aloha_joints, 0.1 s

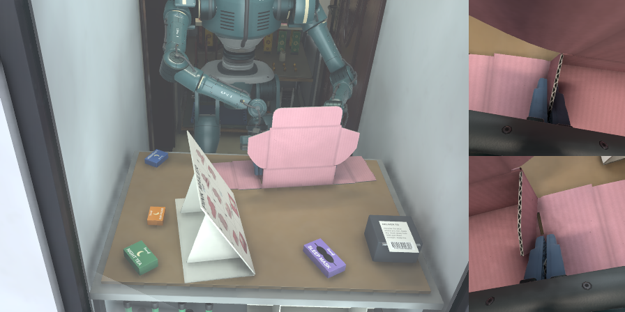R joints 69 8 -103 76 42 -64 84, 532 15 830, 48 2 -88, 4 -100 0, 2. L joints 27 30 -31 87 29 -74 23, 552 256 832, 42 -2 -91, -5 -100 0, 2. Torso joints 455. Base. Camera 1785 -224 1769, -82 10 -57, 10 99 4
[0.478, 0.528, -0.544, 1.523, 0.508, -1.300, 0.404, 0.02, 1.207, 0.138, -1.797, 1.333, 0.737, -1.122, 1.461, 0.02, 0.455, 0.000, 0.000, 0.000]

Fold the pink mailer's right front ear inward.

[0.492, 0.524, -0.548, 1.501, 0.533, -1.313, 0.381, 0.00, 1.217, 0.147, -1.825, 1.359, 0.714, -1.118, 1.511, 0.01, 0.453, 0.000, 0.000, 0.000]
